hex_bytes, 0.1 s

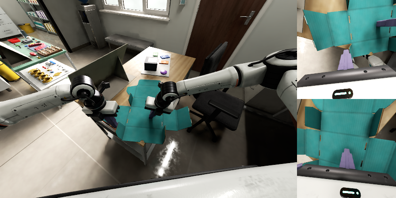R 15 516 303, -25 96 15, 96 26 -8, 0. L -170 471 226, 14 99 -1, 99 -14 -9, 0. Base. Head -7 50. Camera 1332, 0 76 65, 100 0 0

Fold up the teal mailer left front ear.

800800800800800800FFF80089F83D77E8047EAFFB800800800800800
